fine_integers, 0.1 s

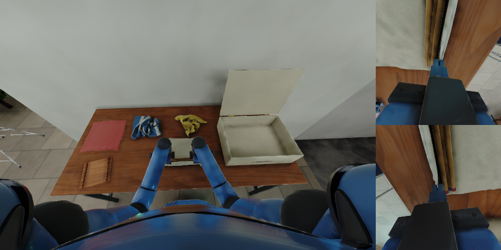R 404 -72 47, -6 0 -100, 100 0 -6, 2. L 405 109 46, -7 0 -100, -100 0 7, 2. Base. Camera 104 -3 858, 60 -3 -80, -4 -100 0
40390,-7193,4667,-21887,-21940,573,238,40468,10920,4632,21893,-21827,-766,231,0,0,0

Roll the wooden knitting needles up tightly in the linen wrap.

41185,-7109,4780,-21624,-21676,1178,368,41162,11003,4641,21650,-21583,-1306,404,-1,-7,0
